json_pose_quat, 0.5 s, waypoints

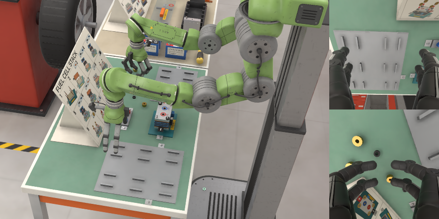R 523 -195 41, -1 1 -100, -89 46 1, 23, tips 18 -19 131, 18 19 131, -18 19 131, -18 -20 131. L 507 270 121, 0 0 -100, 0 -100 0, 126, tips 18 74 147, 18 -74 147, -18 -74 147, -18 74 146. Base. Camera 213 1382 1296, 8 -73 -67, -99 -15 5
{"right": {"position": [0.523, -0.195, 0.041], "rotation": [0.003, 0.517, -0.856, -0.007], "gripper": 0.023, "thumb": [0.018, -0.019, 0.131], "index": [0.018, 0.019, 0.131], "middle": [-0.018, 0.019, 0.131], "ring": [-0.018, -0.020, 0.131]}, "left": {"position": [0.507, 0.270, 0.121], "rotation": [0.001, 1.000, 0.001, 0.002], "gripper": 0.126, "thumb": [0.018, 0.074, 0.147], "index": [0.018, -0.074, 0.147], "middle": [-0.018, -0.074, 0.147], "ring": [-0.018, 0.074, 0.146]}, "base": [0.000, 0.000, 0.000]}

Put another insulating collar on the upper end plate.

{"right": {"position": [0.531, -0.208, 0.033], "rotation": [0.001, 0.570, -0.821, -0.001]}, "left": {"thumb": [0.018, 0.074, 0.146], "index": [0.018, -0.074, 0.146], "middle": [-0.018, -0.073, 0.147], "ring": [-0.018, 0.073, 0.147]}}
